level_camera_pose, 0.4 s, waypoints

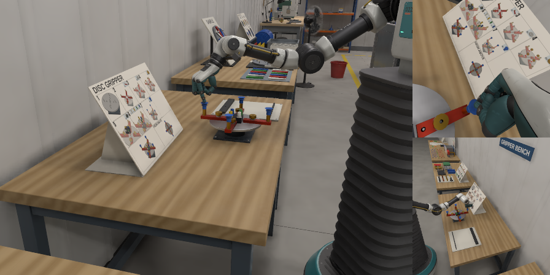R -7 375 1361, -2 100 -1, -88 -2 -47, 0, tips 21 44 80, 18 45 123, 6 43 74, -10 40 66, -23 38 60. Base. Camera 1327, 0 36 93, 100 -1 0
R498594590498600499412498453000t500500500i500500500m500500500r500500500l500500500 B500500500

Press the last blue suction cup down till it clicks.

R499595591500600500412500453000i499505502l500500501
